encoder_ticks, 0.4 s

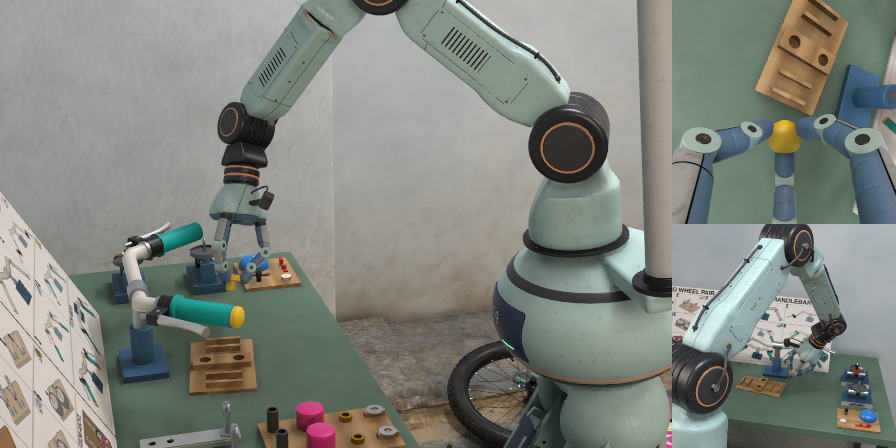R joints 25 39 97 44 50 -52, 504 -105 104, 16 46 -87, 99 -11 12, 23, tips 0 -19 146, 17 10 146, -17 10 147. Torso joints 289. Base. Camera 575 1472 733, -14 -93 -33, -99 16 -1
2328,2487,3157,2546,2615,1454,23,0,-19,146,17,10,146,-17,10,147,289,0,0,2048

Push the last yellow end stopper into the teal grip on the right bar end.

2532,2578,3167,2893,2840,990,8,0,9,129,-15,-8,121,18,-11,119,289,0,0,2048
